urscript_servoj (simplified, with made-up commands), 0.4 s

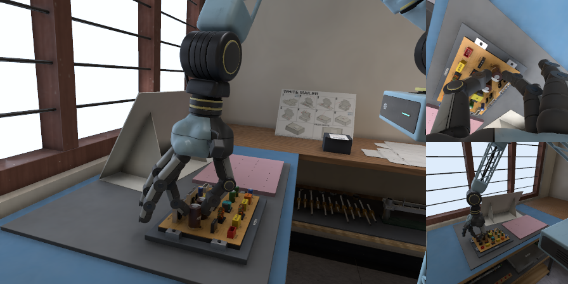R joints -14 45 28 115 -46 27 43, 542 360 83, 5 3 -100, 83 55 6, 18, tips 0 -22 175, 30 94 177, 0 19 177, -30 95 176. Torso joints 597. Base. Camera 346 827 330, 33 -92 -23, -94 -35 6
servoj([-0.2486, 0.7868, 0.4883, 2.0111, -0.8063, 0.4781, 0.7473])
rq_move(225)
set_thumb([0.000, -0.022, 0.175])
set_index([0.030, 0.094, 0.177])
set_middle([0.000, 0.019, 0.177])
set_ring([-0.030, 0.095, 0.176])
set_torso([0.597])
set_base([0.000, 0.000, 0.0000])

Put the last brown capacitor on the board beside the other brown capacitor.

servoj([-0.2603, 0.8004, 0.4728, 2.0074, -0.8161, 0.4651, 0.7566])
rq_move(250)
set_thumb([0.000, -0.004, 0.168])
set_index([0.030, 0.094, 0.176])
set_middle([0.000, -0.010, 0.164])
set_ring([-0.030, 0.096, 0.176])
set_base([0.000, 0.000, 0.0003])
